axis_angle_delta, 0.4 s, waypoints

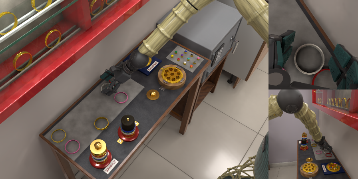R 906 -180 37, 63 32 -71, 46 -89 1, 80. Base. Camera 480 608 1193, 20 -56 -80, -94 -34 0

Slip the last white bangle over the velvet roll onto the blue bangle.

position: 0.0 0.1 -0.7; rotation: 0.05 -0.57 0.82 0.1
base: 0.0 0.0 0.0
